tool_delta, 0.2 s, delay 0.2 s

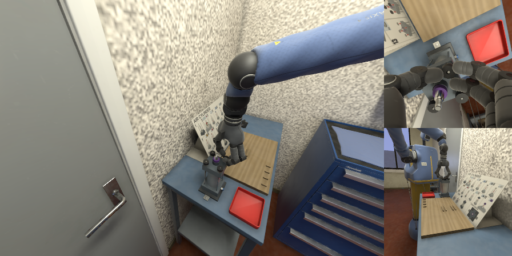R 140 427 413, 1 100 1, 49 0 -87, 11, tips 0 -19 160, 15 16 160, -15 13 161. Base. Camera 619, 0 55 83, 100 0 0

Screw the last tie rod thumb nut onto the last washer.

R500500503500500500504t500497500i500502500m500502500
